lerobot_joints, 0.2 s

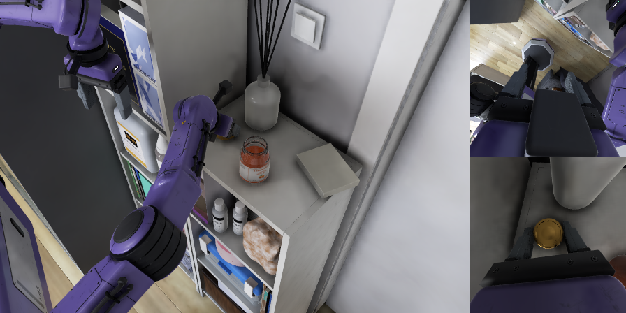R joints 110 -12 63 54 91 50 19, 639 189 22, 52 38 -77, 59 -81 0, 60. L joints 159 47 59 109 2 -124 137, 371 191 212, 0 0 -100, 64 -77 0, 78. Torso joints 789. Camera 311 -475 772, 31 57 -76, 88 -48 0
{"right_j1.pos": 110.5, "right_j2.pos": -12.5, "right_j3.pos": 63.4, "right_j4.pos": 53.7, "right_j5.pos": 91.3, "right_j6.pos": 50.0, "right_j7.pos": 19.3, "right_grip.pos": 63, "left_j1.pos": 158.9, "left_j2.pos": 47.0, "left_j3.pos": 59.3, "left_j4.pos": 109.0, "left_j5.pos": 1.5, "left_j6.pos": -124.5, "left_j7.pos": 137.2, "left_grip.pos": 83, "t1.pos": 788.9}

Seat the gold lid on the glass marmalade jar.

{"right_j1.pos": 116.6, "right_j2.pos": -9.8, "right_j3.pos": 63.5, "right_j4.pos": 59.1, "right_j5.pos": 90.7, "right_j6.pos": 53.4, "right_j7.pos": 24.5, "right_grip.pos": 53, "left_j1.pos": 159.0, "left_j2.pos": 47.0, "left_j3.pos": 59.4, "left_j4.pos": 109.1, "left_j5.pos": 1.6, "left_j6.pos": -124.4, "left_j7.pos": 137.3, "left_grip.pos": 83, "t1.pos": 789.0}
